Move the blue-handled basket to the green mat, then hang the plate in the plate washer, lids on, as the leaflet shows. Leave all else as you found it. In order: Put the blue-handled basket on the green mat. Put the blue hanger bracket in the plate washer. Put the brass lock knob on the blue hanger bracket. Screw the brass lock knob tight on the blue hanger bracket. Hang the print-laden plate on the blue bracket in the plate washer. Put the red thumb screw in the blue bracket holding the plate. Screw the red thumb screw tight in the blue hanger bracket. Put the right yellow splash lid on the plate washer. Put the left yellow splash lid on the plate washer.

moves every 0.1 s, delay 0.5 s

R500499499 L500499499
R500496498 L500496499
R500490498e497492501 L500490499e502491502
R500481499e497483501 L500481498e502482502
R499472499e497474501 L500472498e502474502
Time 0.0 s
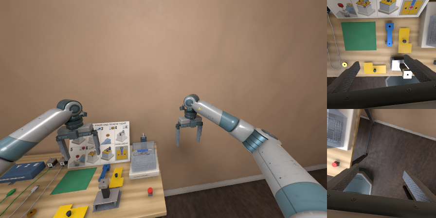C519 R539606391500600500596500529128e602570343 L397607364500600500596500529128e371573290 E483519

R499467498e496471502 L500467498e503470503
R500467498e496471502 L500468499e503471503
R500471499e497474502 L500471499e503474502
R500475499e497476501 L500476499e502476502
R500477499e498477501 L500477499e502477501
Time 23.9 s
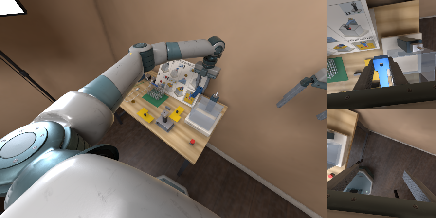C551 R645593319500600500588500453128e656558241 L560621384500600500578500437040e477556364 E528551

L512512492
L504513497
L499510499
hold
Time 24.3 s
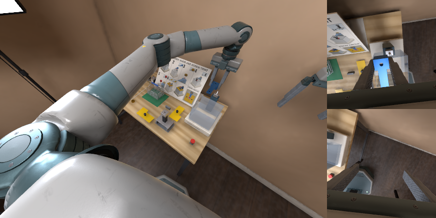C551 R645592319500600500588500453128e656557241 L577606377500600500578500437040e494546358 E528551

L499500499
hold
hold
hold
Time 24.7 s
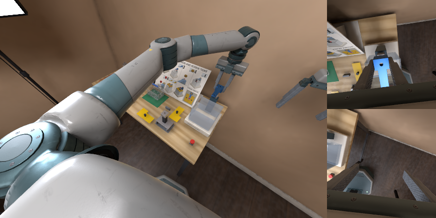C551 R645594320500600500588500453128e655558241 L584609373500600501578500437040e500548355 E528551

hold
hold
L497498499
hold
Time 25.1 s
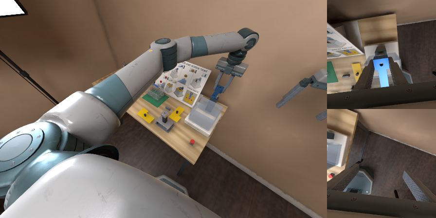C551 R645594320500600500588500453128e656558241 L584610373500600501578500437040e500549355 E528551

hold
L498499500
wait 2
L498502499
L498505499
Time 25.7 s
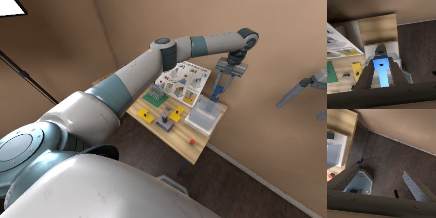C551 R645594320500600500588500453128e656558241 L584610373500600501578500437040e500549355 E528551

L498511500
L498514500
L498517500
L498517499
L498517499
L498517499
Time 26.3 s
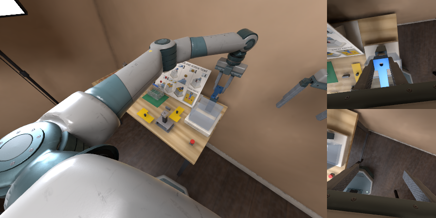C551 R645594320500600500588500453128e656558241 L584611373500600501578500437040e500550355 E528551

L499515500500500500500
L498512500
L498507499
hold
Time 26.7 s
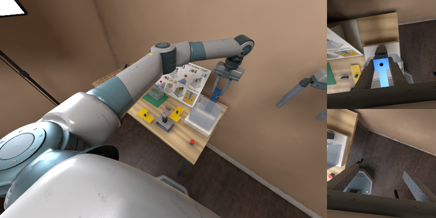C551 R645594320500600500588500453128e656558241 L584617374500600500578500437040e500554355 E528551

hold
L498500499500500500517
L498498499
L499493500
